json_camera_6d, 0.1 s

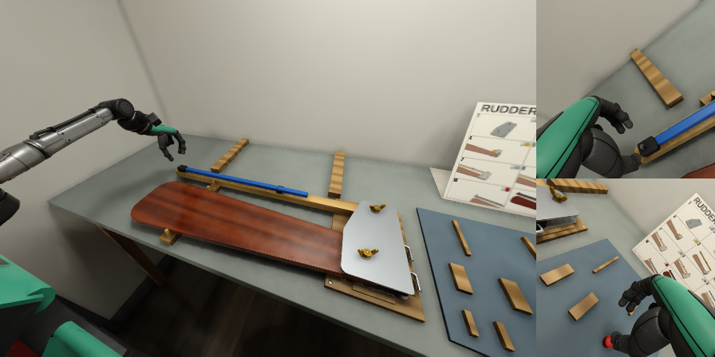R 540 183 285, 5 78 62, 12 -63 77, 37, tips 15 21 124, 24 73 126, 7 72 125, -10 40 66, -21 39 59. L -346 -92 671, 5 78 62, -34 60 -73, 37, tips 15 -21 125, 24 -72 126, 7 -73 125, -10 -40 66, -22 -39 59. Base. Head 21 31. Camera 444, -5 -78 -62
{"right": {"position": [0.540, 0.183, 0.285], "rotation": [-0.992, -0.032, 0.124, 0.116, -0.626, 0.771], "gripper": 0.037, "thumb": [0.015, 0.021, 0.124], "index": [0.024, 0.073, 0.126], "middle": [0.007, 0.072, 0.125], "ring": [-0.010, 0.040, 0.066], "little": [-0.021, 0.039, 0.059]}, "left": {"position": [-0.346, -0.092, 0.671], "rotation": [0.938, 0.172, -0.300, -0.341, 0.597, -0.726], "gripper": 0.037, "thumb": [0.015, -0.021, 0.125], "index": [0.024, -0.072, 0.126], "middle": [0.007, -0.073, 0.125], "ring": [-0.010, -0.040, 0.066], "little": [-0.022, -0.039, 0.059]}, "base": [0.000, 0.000, 0.000], "head": [0.360, 0.548]}

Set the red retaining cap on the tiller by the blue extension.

{"right": {"position": [0.567, 0.202, 0.278], "rotation": [-0.993, -0.026, 0.118, 0.108, -0.620, 0.777], "gripper": 0.037, "thumb": [0.015, 0.021, 0.124], "index": [0.024, 0.073, 0.126], "middle": [0.007, 0.073, 0.125], "ring": [-0.010, 0.041, 0.066], "little": [-0.021, 0.039, 0.059]}, "left": {"position": [-0.346, -0.092, 0.671], "rotation": [0.938, 0.173, -0.299, -0.341, 0.597, -0.726], "gripper": 0.037, "thumb": [0.016, -0.020, 0.125], "index": [0.024, -0.073, 0.126], "middle": [0.007, -0.073, 0.125], "ring": [-0.010, -0.040, 0.066], "little": [-0.021, -0.039, 0.059]}, "base": [0.000, 0.000, 0.000], "head": [0.360, 0.548]}
